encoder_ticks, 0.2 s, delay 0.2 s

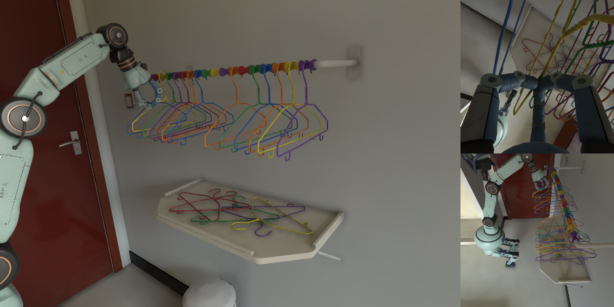R joints 6 5 42 3 94 87, 508 -34 401, 44 -1 -90, -2 -100 0, 0, tips 0 -8 132, 6 6 133, -5 6 133. Torso joints 92. Base. Camera -114 -880 490, 75 61 -27, 61 -79 -7
2118,2102,2530,2087,3121,3034,0,0,-8,132,6,6,133,-5,6,133,92,0,0,2048

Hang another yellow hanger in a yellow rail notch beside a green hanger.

2123,2102,2534,2089,3117,3031,17,0,-19,133,16,9,132,-16,9,133,92,0,0,2048
